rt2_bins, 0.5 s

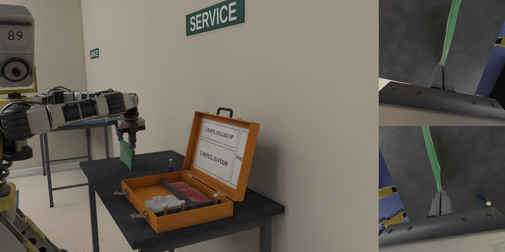R 490 105 128, 5 17 -98, 100 0 5, 2. L 488 306 126, 5 -17 -98, -100 1 -5, 2. Base. Camera 64 -1391 450, 42 89 -16, 90 -43 -3

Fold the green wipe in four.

0 142 68 129 128 118 128 255 142 68 129 129 121 128 255 128 128 128
